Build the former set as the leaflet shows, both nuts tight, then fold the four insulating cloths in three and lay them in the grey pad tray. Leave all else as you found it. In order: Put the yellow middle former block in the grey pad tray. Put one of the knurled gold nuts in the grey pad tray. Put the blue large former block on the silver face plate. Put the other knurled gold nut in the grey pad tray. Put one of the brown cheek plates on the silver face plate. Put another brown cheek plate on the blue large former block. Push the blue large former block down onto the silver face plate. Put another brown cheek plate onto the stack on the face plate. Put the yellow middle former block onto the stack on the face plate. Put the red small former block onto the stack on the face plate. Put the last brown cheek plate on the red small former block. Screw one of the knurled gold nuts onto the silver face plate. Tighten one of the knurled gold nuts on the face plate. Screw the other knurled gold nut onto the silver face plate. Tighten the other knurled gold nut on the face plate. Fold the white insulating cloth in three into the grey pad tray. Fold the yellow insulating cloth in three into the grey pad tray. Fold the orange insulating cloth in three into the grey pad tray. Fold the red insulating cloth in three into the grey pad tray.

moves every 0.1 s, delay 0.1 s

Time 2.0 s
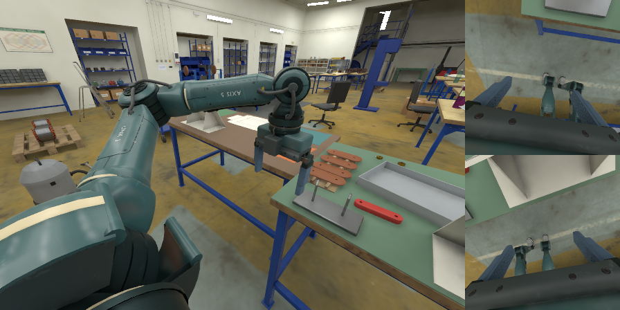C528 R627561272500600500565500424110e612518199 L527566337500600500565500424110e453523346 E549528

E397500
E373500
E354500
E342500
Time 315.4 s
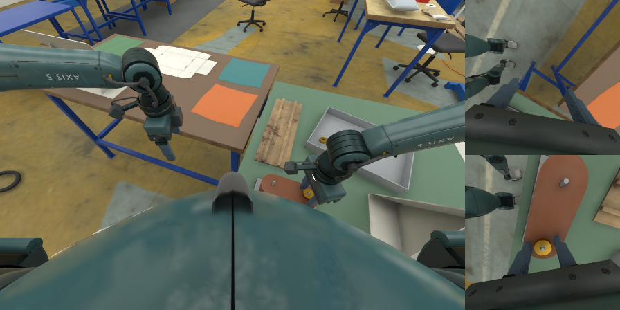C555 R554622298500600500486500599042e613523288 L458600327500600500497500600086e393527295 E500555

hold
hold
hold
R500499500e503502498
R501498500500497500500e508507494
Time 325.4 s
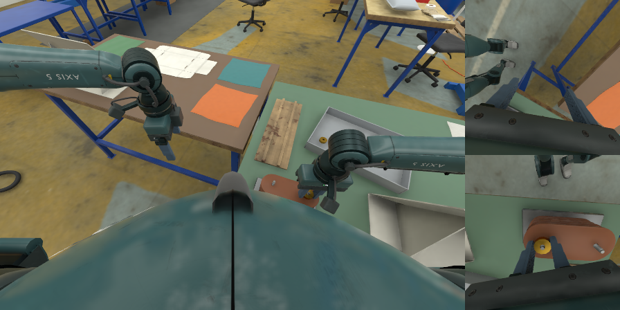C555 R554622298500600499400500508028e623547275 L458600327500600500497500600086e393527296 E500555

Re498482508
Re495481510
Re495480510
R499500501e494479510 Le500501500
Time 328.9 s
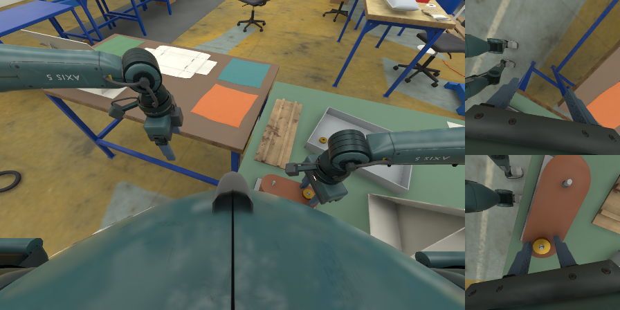C555 R554622299500600500480500598041e621540279 L458600327500600500497500600086e393527295 E500555

hold
Re497493504
Re495484509
Re492479510
R499500500e491478511
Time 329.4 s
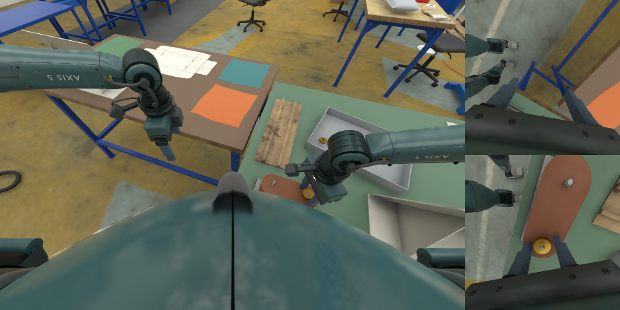C555 R554623298500600500480500598041e620537281 L458600327500600500497500600086e393527296 E500555

Re490478511
Re487477512
Re487477511
R500500500e491484507
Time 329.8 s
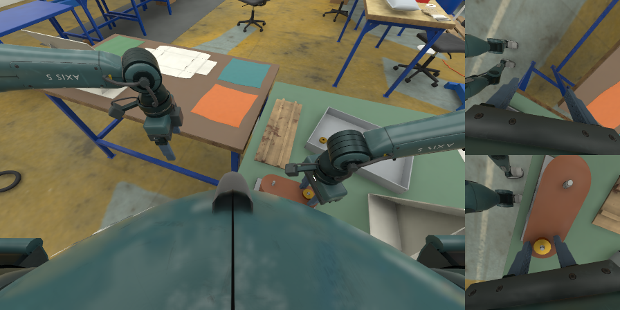C555 R554622298500600500480500598041e616526286 L458600327500600500497500600086e393527296 E500555

hold
hold
R500500499
R500500499500496500500e505508496
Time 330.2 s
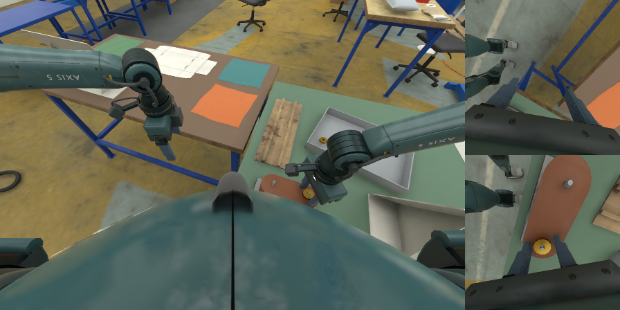C555 R554622298500600500480500598041e613522287 L458600327500600500497500600086e393527296 E500555

R500500499500478500500e512517491
R501500500500459500500e514524488
R501500500500451500500e514528487
R500500500500449500500e511523489
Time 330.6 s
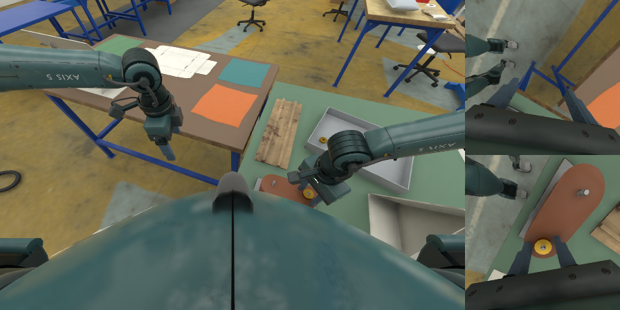C555 R554622298500600500450500586041e617528284 L458600327500600500497500600086e393527295 E500555

R500500501501449500500e507515493
R500500501501448500500
R500500500500448500500
R500500500500448500500
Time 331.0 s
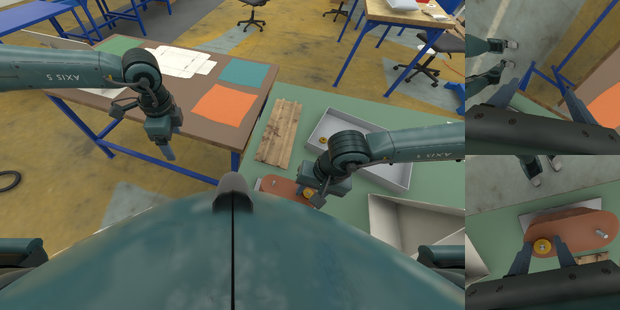C555 R554622298500600500407500536041e620536281 L458600327500600500497500600086e393527296 E500555

R500500500500448500500e502503499
R500500500500449500500
R500500500500449500500
R500500500500448500500e501500500
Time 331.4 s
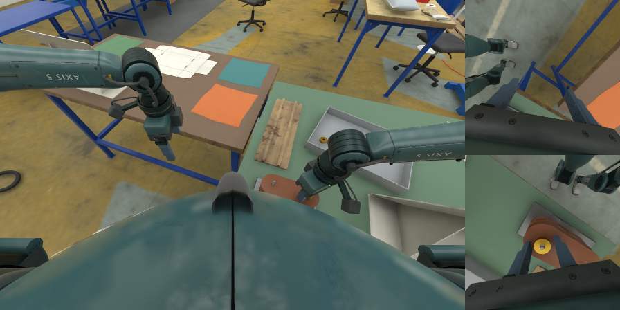C555 R554622298500600499413500450041e620536281 L458600327500600500497500600086e393527295 E500555

R500500500500448500500
R500500500500448500500
R500500500500449500500
R500500500500449500500e502503498
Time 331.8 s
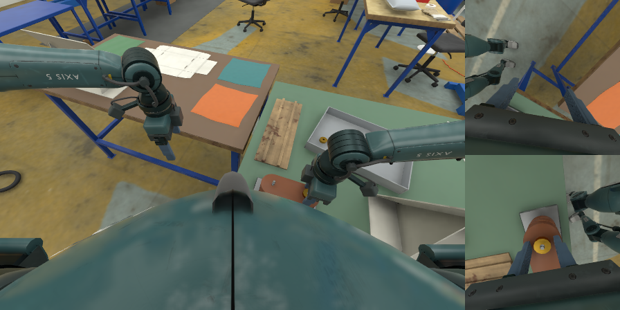C555 R554622298500600500474500403041e620535281 L458600327500600500497500600086e393527295 E500555

R500500500500448501500
R500500499500448500500
R500499500500449500500e500500501
R500500500500448500500
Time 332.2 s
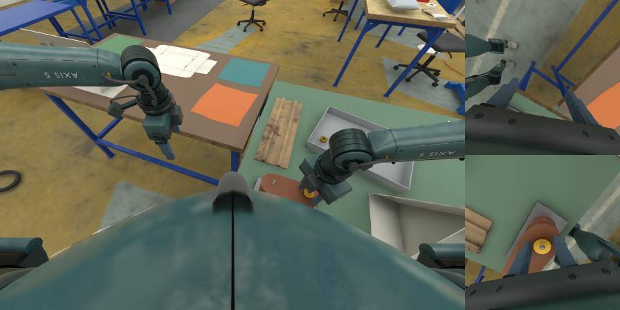C555 R554621298500600500550500413041e620534281 L458599327500600500497500600086e393527295 E500555

R501501500500449500500
R500500500500448500500e501501500
R500500500500449500500
R500500500500449500500
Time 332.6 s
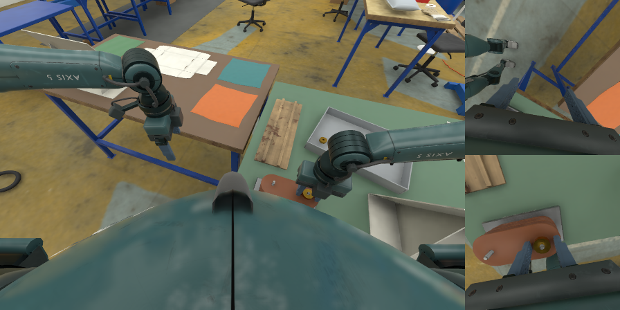C555 R554622298500600500597500474041e620535281 L458600327500600500497500600086e393527295 E500555

R500500500500449500500
R500500500500448500500e501503499
R500500500500449500500
R500500500500452500500
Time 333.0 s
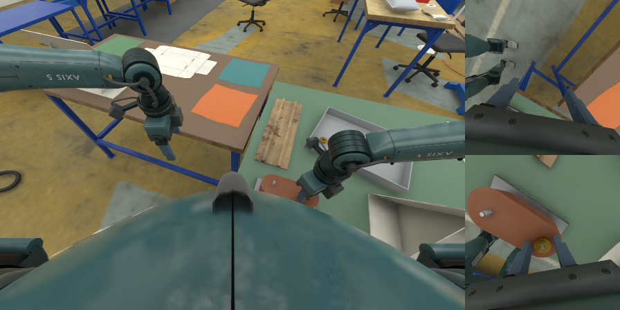C555 R554622298500600500586500550041e620535281 L458600327500600500497500600086e393527295 E500555

R500500500500470500500
R500500501500490500500
hold
R500500500500500500500
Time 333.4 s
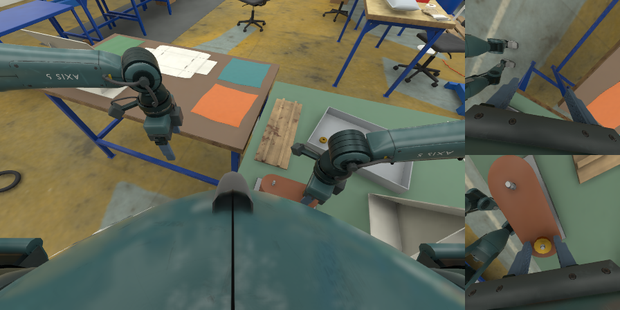C555 R554622298500600499555500583041e620534281 L458600327500600500497500600086e393527295 E500555

hold
R500500500500500500460
R500500500500500500460
R500500500500500500460
hold
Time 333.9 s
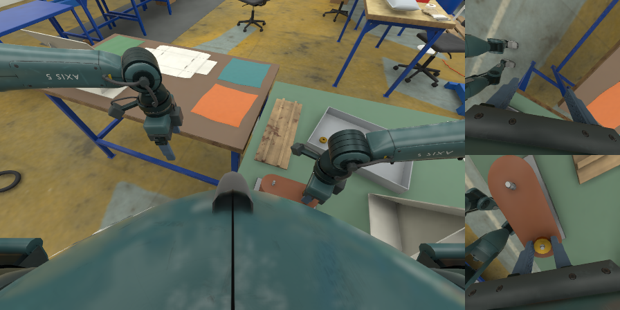C555 R554622298500600500555500584029e620534281 L458600327500600500497500600086e393527295 E500555

hold
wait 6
R500500499500518500500
R500500499500536500500
R500500499500542500500
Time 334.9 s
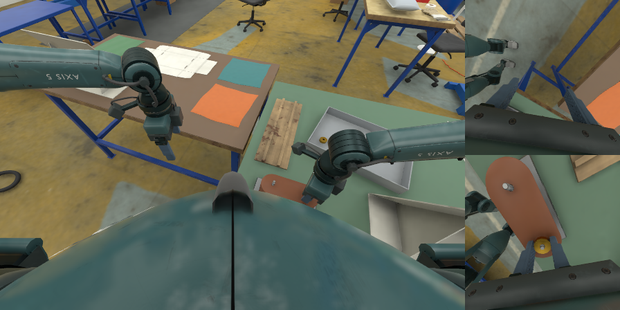C555 R554622298500600500564500577028e620535281 L458600327500600500497500600086e393527295 E500555

R500500499500540500500
R500500499500524500500
hold
hold
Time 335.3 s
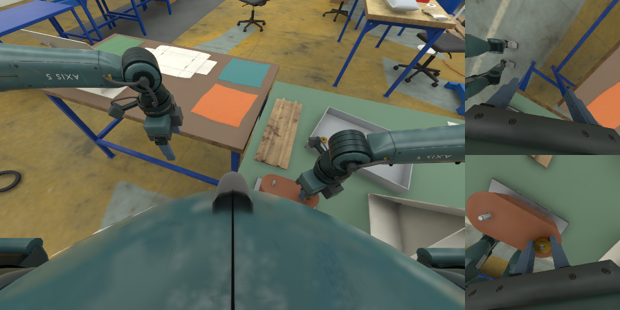C555 R554622298500600500594500534028e621538280 L458600327500600500497500600086e393527295 E500555

hold
R500500499500518500500
R500500499500536500500e500503499
R500500499500541500500
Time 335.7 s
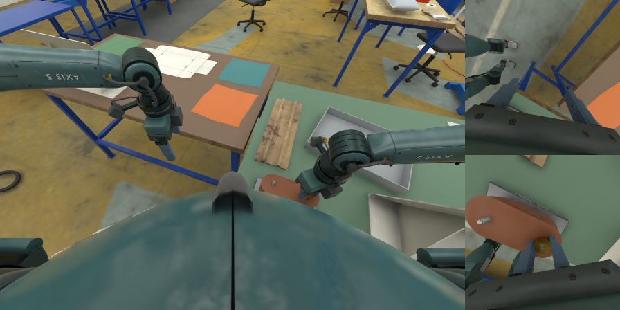C555 R554622298500600500595500530028e621538279 L458600327500600500497500600086e393527295 E500555

R500500499500539500500
R500500499500525500500
hold
hold
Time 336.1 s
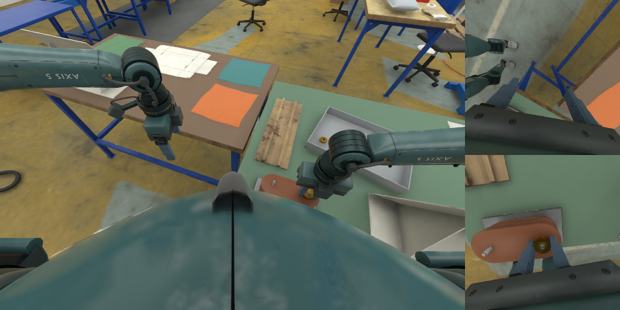C555 R554622298500600500596500471028e622540279 L458600327500600500497500600086e393527295 E500555

hold
R500500500500517500500
R499500500500535500500e500502500
R499500500500542500500
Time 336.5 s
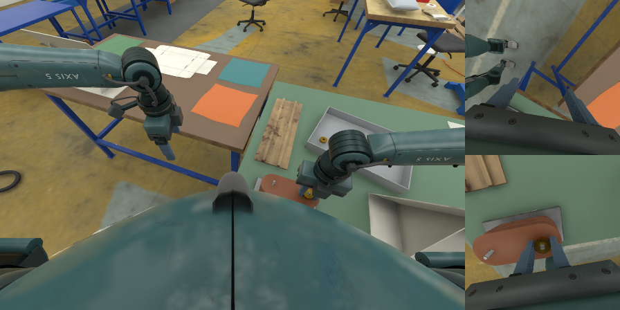C555 R554622298500600500592500460028e622540278 L458600327500600500497500600086e393527295 E500555

R499500500500539500500
R500500500500524500500
hold
R500500500500501500500
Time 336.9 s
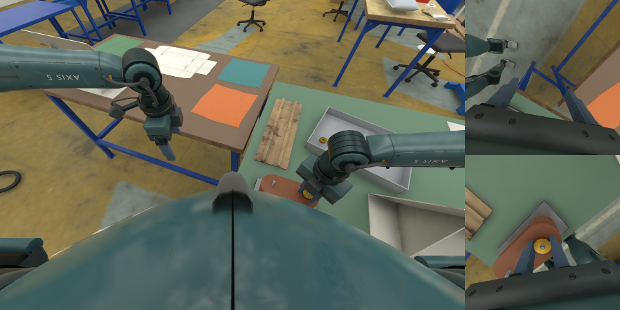C555 R554622298500600500559500419028e622542278 L458600327500600500497500600086e393527295 E500555

hold
R500500500500503500500
R499500500500518500500
R499500500500534500500e500502500
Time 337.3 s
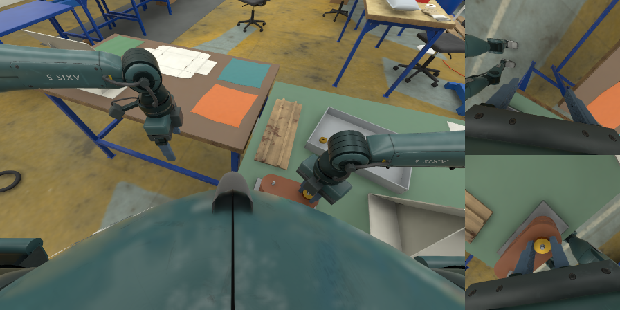C555 R554622298500600500557500418028e622542278 L458600327500600500497500600086e393527295 E500555

R500500500500541500500
R500500500500539500500
R500500500500524500500
R500500500500509500500
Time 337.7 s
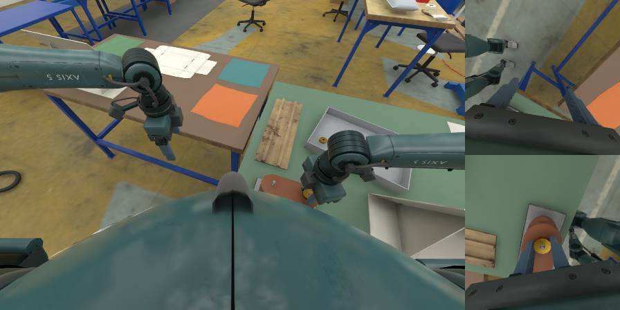C555 R554622298500600500505500400028e622544277 L458600327500600500497500600086e393527295 E500555

hold
hold
R500500500500518500500
R500500500500536500500e499502500
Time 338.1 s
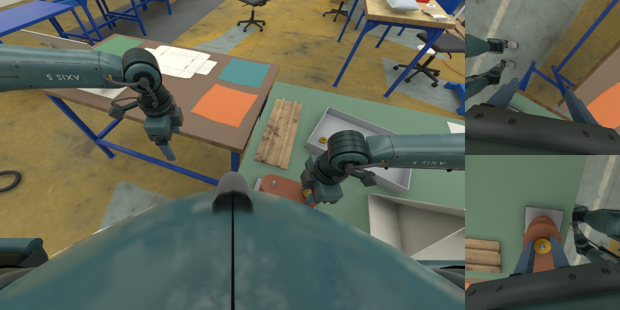C555 R554622298500600500497500400028e622544277 L458600327500600500497500600086e393527296 E500555

R500500501500541500500
R500500501500539500500
R500500501500524500500
R500500501500508500500
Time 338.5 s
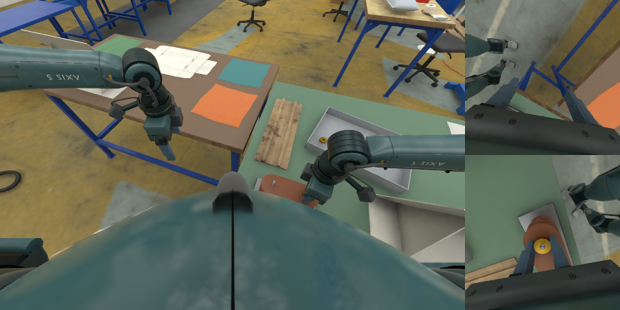C555 R554622298500600500444500417028e622546277 L458600327500600500497500600086e393527296 E500555

hold
hold
R500500501500518500500
R500500501500536500500
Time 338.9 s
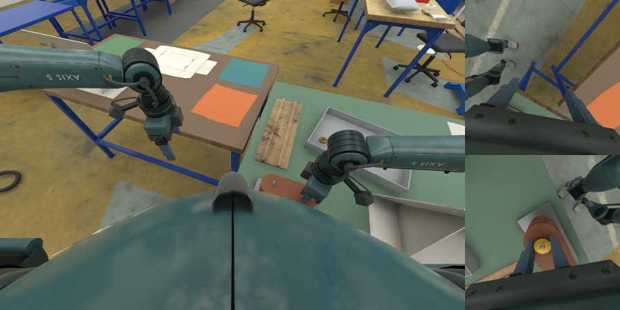C555 R554622298500600500438500422028e622546276 L458600327500600500497500600086e393527296 E500555

R500500501500542500500e502502498
R500499501500539500500
R500499501500524500500
hold
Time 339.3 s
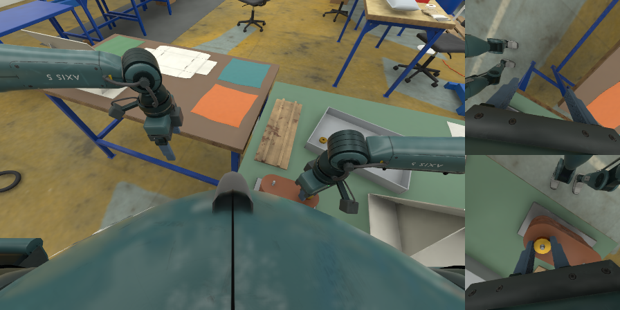C555 R554622298500600499406500467028e623547276 L458600327500600500497500600086e393527296 E500555

hold
hold
R500499501500500500514
hold
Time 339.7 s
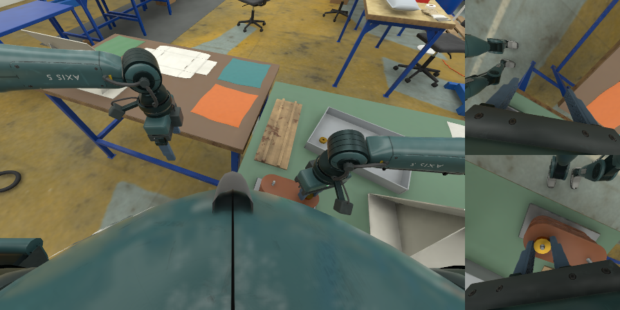C555 R554622298500600499403500475028e623548275 L458600327500600500497500600086e393527296 E500555

hold
hold
hold
hold
Re500493503
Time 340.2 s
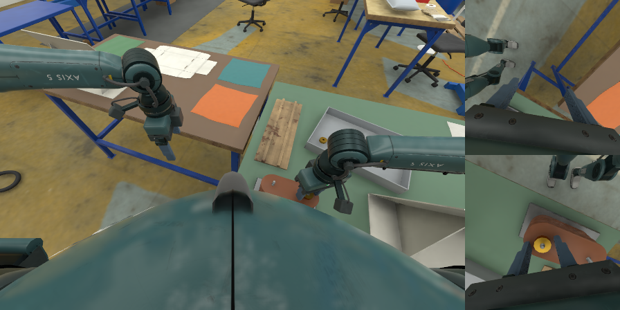C555 R554622299500600499403500475042e623548275 L458600327500600500497500600086e393527296 E500555

Re498488506
Re497484508
Re496482509
R500500500e496481509
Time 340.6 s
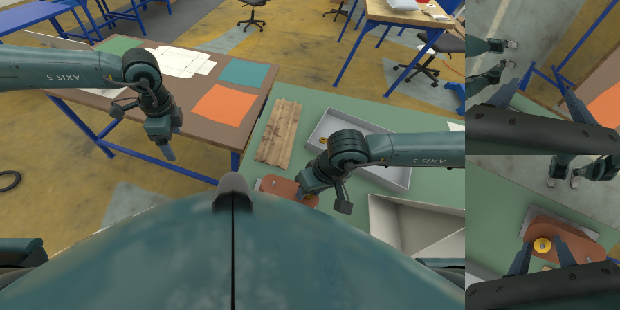C555 R554622299500600499403500475042e622543278 L458600327500600500497500600086e393527296 E500555

R499500499e494479510 Le500500500
Re493477510
Re492479510
Re494482508
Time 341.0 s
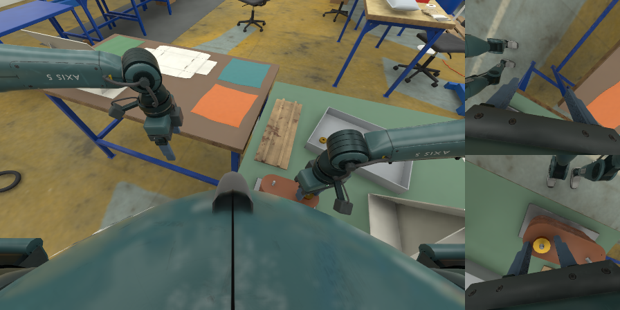C555 R554622298500600500403500475042e619535282 L458600327500600500497500600086e393527295 E500555

hold
hold
hold
hold
R500499500500500501500
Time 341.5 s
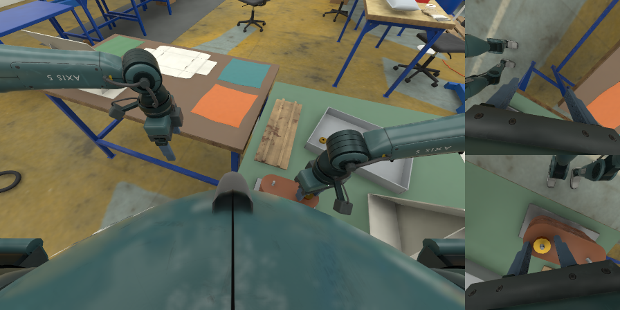C555 R554622298500600500403500475042e618531284 L458600327500600500497500600086e393527296 E500555

R500498499501497501500e504507494
R500499499501480500500e507515492
R500500500500461500500e507517492
R500500501500453500500
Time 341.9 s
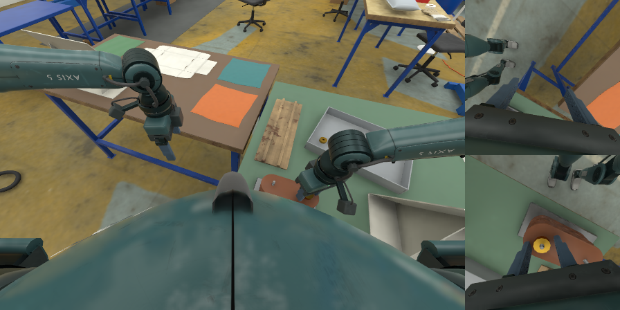C555 R554622298500600500407500463042e620534282 L458600327500600500497500600086e393527296 E500555

R500500500500453500500
R500500500500452500500
R500500500501452500500e502503499
R500500500501452500500
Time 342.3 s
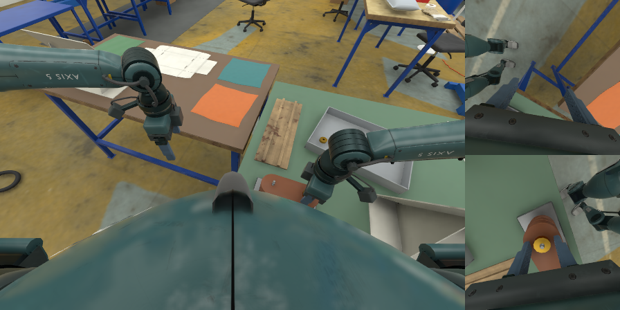C555 R554621298500600500455500411042e620534281 L458600327500600500497500600086e393527295 E500555

R500500499500452500500
R500500500500451500500
R500500500500452500500e502502499
R500500500500452500500
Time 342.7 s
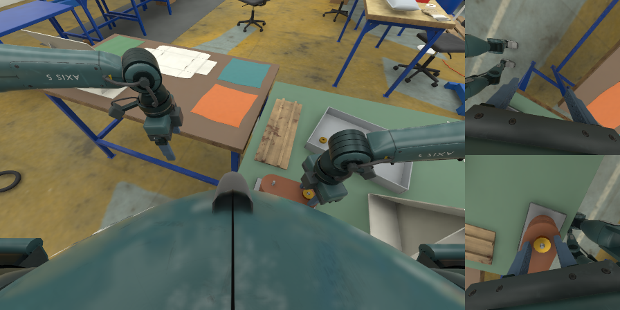C555 R554622298499600500527500404042e620535281 L458600327500600500497500600086e393527295 E500555

R500500500501452500500
R500500501501453500500e500501500
R500500500500452499500
R500500500500452499500
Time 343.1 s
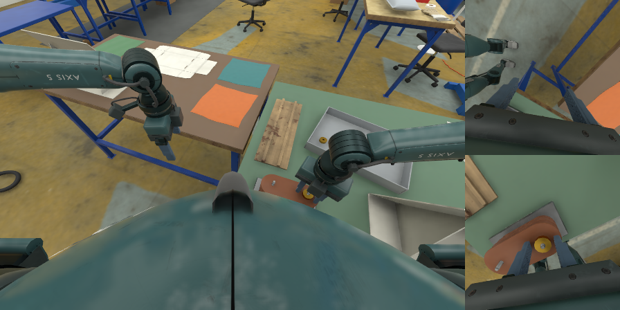C555 R553622298499600500584501446042e620535281 L458600327500600500497500600086e393527295 E500555

R500500500500452500500
R500500500500452500500e503503498
R500500500500452500500
R501500500500452500500
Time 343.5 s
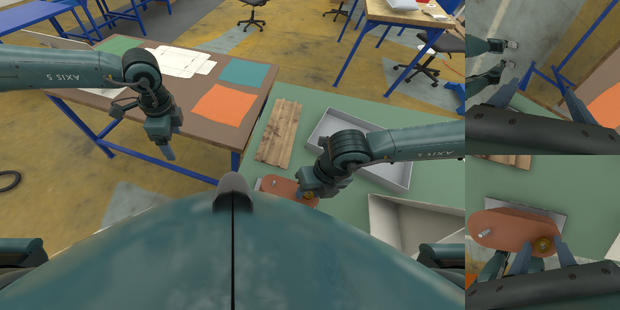C555 R554622298500600500600500508042e620535281 L458600327500600500497500600086e393527295 E500555

R500500500501456500500
R500500500500472500500
R500500500500491500500
R500500500
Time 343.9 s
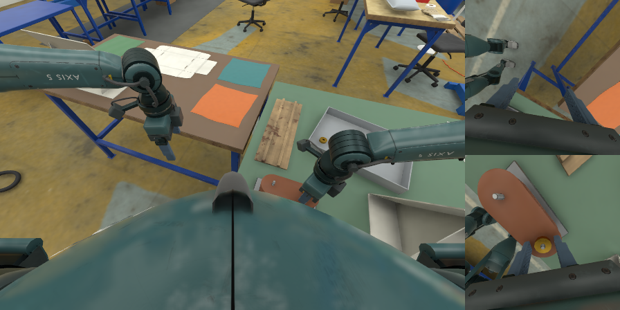C555 R554622298499600500572500570042e620534281 L458600327500600500497500600086e393527295 E500555

hold
R500500500500500500460
R500500500500500500460
R500500500500500500461
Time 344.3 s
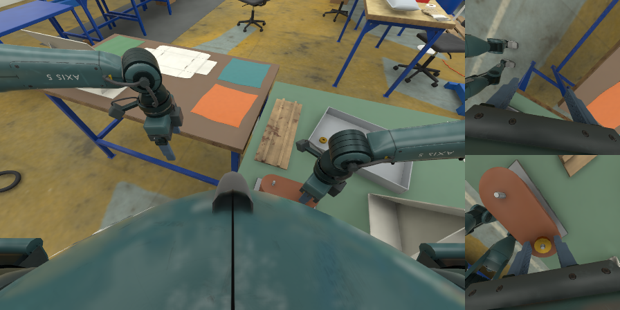C555 R554622298499600500571500570042e620534281 L458600327500600500497500600086e393527295 E500555

hold
hold
hold
R500500500500518500500
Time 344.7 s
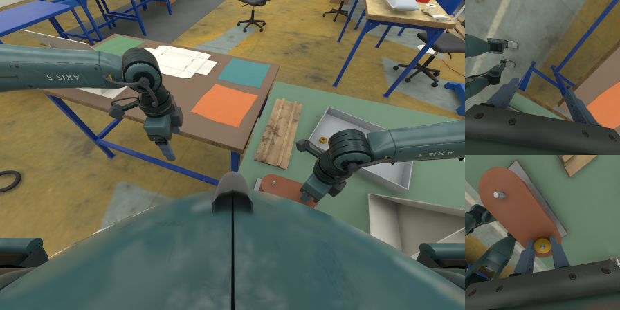C555 R554622298499600500571500570028e620534281 L458600327500600500497500600086e393527295 E500555

R500500500500536500500
R500500500500543500500e501504499
R500500500499540500500
R500500500500524500500
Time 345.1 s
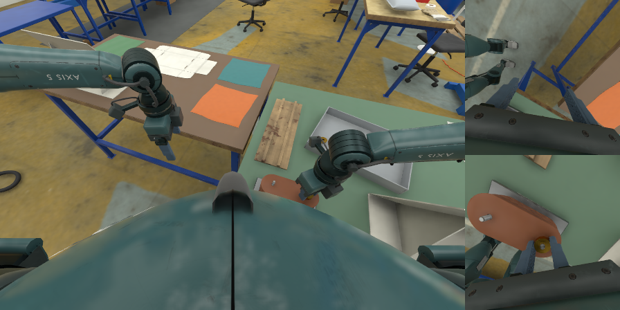C555 R554622298500600500596500527027e620536280 L458600327500600500497500600086e393527295 E500555

R500500500500508500500
hold
hold
R500500500500519500500
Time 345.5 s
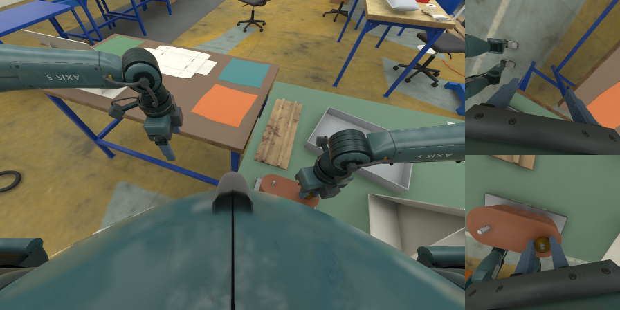C555 R554622298500600500599500514027e621537280 L458600327500600500497500600086e393527295 E500555

R500500500500536501500
R500500500500542501500
R500500500500540500500e501502499
R500500500500525500500
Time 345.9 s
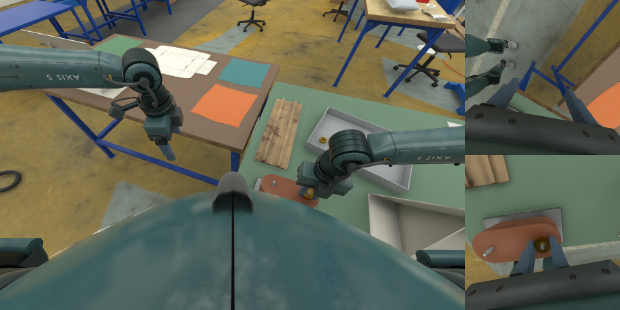C555 R554622298500600500594500465027e621539279 L458600327500600500497500600086e393527295 E500555

R500500500500510500500
hold
hold
R500500500500519501500
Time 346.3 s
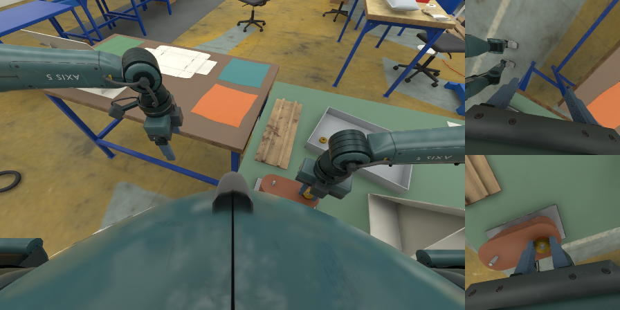C555 R554622298500600500588500452027e621538279 L458600327500600500497500600086e393527295 E500555

R500500500500537501500
R500500500500543500500
R500500500500541500500
R500500500500527500500e501501499
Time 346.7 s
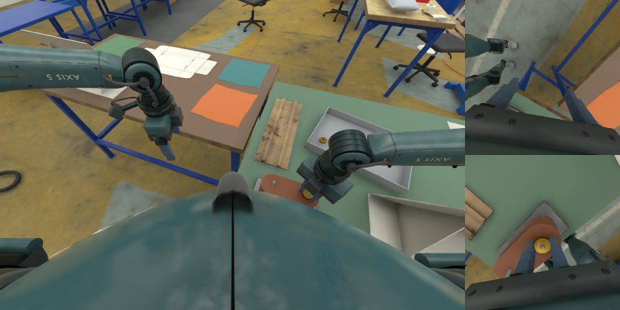C555 R554622298500600500554500416027e622540278 L458600327500600500497500600086e393527295 E500555

hold
hold
hold
R500500500500515500500
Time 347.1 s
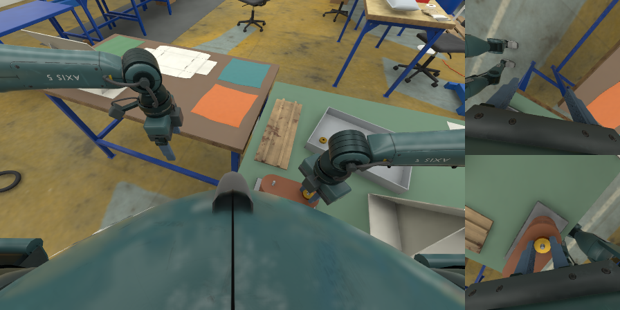C555 R554622298500600500542500409027e622541278 L458600327500600500497500600086e393527295 E500555

R500500500500525500500
R500500501500520501500
hold
hold
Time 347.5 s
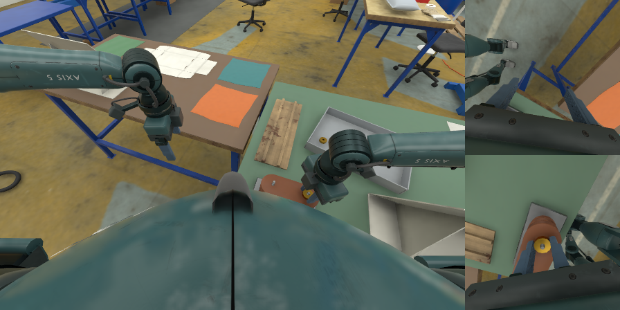C555 R554622298499600500520500402028e622542278 L458600327500600500497500600086e393527296 E500555

hold
hold
R500500500500514500500
R500500500500525500500
R500500501500519500500
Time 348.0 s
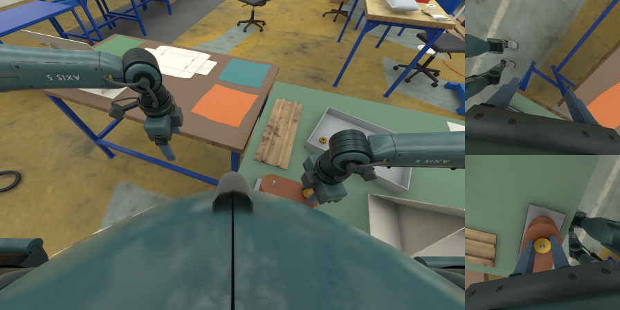C555 R554622298499600500507500400029e622542277 L458600327500600500497500600086e393527296 E500555

hold
hold
R500500501500514500500e499499501
R500500501500524500500
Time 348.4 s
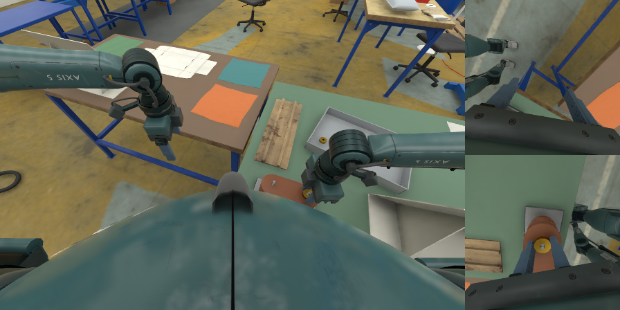C555 R554622298499600500494500400029e622543277 L458600327500600500497500600086e393527296 E500555

R500500501500517500500
hold
R500500501501501500500
hold
